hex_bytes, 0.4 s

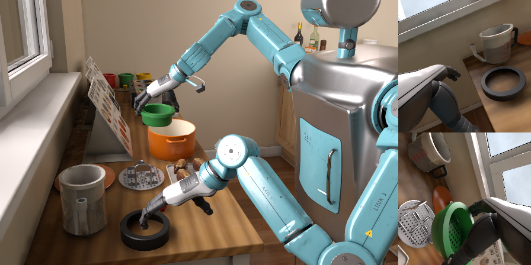R -131 303 1184, -14 88 45, -96 -1 -28, 96, tips 15 -18 120, 21 108 122, 4 107 126. L -42 438 747, -10 93 34, 95 -1 31, 96, tips 15 28 114, 21 -121 114, 4 -121 116. Base. Camera 1269, 0 30 95, 100 -2 0

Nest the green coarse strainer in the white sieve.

6B476D88976E7FA7DF01B800800800800800800800800800800800800800800800000800800800800800800800800800800800800
